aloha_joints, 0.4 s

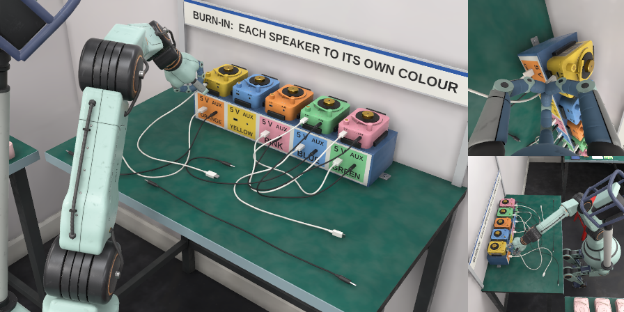R joints -32 9 89 -45 40 106, 606 230 123, 67 -2 -74, 48 -75 45, 0, tips 0 -9 133, 5 3 131, -8 6 133. Torso joints 11. Base. Camera -481 -704 828, 67 50 -54, 60 -80 1
[-0.559, 0.152, 1.554, -0.785, 0.702, 1.842, 0.00, 0.000, -0.009, 0.133, 0.005, 0.003, 0.131, -0.008, 0.006, 0.133, 0.011, 0.000, 0.000, 0.000]

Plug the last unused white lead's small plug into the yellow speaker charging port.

[-0.567, 0.172, 1.527, -0.811, 0.732, 1.893, 0.00, 0.000, -0.005, 0.130, 0.002, 0.001, 0.129, -0.003, 0.001, 0.128, 0.011, 0.000, 0.000, 0.000]
